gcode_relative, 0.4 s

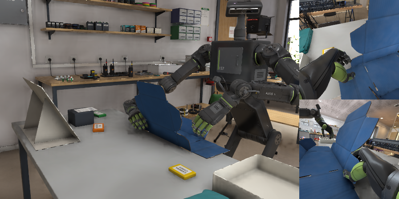R 569 -129 803, -12 73 -67, 59 60 54, 37, tips 19 27 123, 21 77 125, 4 81 125, -12 83 122, -28 86 109. L 534 210 888, -10 -52 -85, -99 2 11, 37, tips 15 -22 124, 21 -73 125, 4 -74 125, -12 -75 122, -27 -77 109. Base. Camera 1286 893 1202, -57 -80 -20, -81 58 1

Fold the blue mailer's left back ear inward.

T1 G91 G1 X0.0 Y0.0 Z0.0 A0.0 B0.0 C0.0 S56.1
T1 M100 (thumb) -0.4 -4.5 0.7
T1 M100 (index) -0.3 2.2 0.1
T1 M100 (middle) 0.0 1.0 0.1
T2 G91 G1 X41.7 Y-1.6 Z-11.9 A-14.5 B-1.0 C1.9 S28.6
T2 M100 (thumb) 0.0 -6.4 -0.1
T2 M100 (index) 0.0 4.6 -0.1
T2 M100 (middle) 0.0 4.9 0.2
T2 M100 (ring) 0.0 5.1 0.0
T2 M100 (little) -0.1 4.6 -0.1
